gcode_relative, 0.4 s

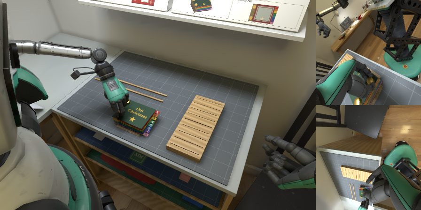R 500 -152 237, 18 97 -13, 1 -13 -99, 6, tips 15 32 124, 15 63 126, 7 44 74, -10 40 66, -21 39 60. L 316 333 68, 0 -1 -100, 6 100 -1, 12, tips 20 -33 124, 23 -62 125, 5 -58 125, -10 -43 56, -22 -42 51. Base. Camera 142 -237 667, 38 59 -71, 81 -59 -6

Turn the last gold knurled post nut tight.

T1 G91 G1 X0.0 Y0.0 Z0.0 A0.0 B0.0 C0.0 S6.4
T2 G91 G1 X-0.2 Y-0.3 Z0.0 A-0.1 B0.0 C-5.1 S12.9
T2 M100 (thumb) 5.5 25.0 10.0
T2 M100 (index) 1.6 -14.6 4.6
T2 M100 (middle) -0.4 -12.7 5.8
